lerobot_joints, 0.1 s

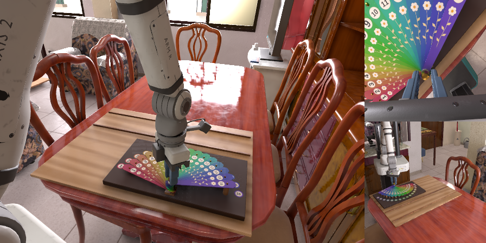R joints 3 26 133 0 22 -150, 439 -23 84, 0 0 -100, -55 -83 0, 21. Torso joints 482. Base. Camera 76 -258 513, 75 43 -51, 51 -86 3
{"j1.pos": 3.4, "j2.pos": 25.5, "j3.pos": 132.8, "j4.pos": 0.2, "j5.pos": 21.5, "j6.pos": -150.1, "grip.pos": 19, "t1.pos": 482.1, "forward.pos": 0.0, "left.pos": 0.0, "turn_left.pos": 0.0}

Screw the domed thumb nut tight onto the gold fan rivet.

{"j1.pos": 3.5, "j2.pos": 25.5, "j3.pos": 132.7, "j4.pos": 0.3, "j5.pos": 21.6, "j6.pos": -164.8, "grip.pos": 19, "t1.pos": 482.1, "forward.pos": -0.1, "left.pos": 0.0, "turn_left.pos": 0.0}
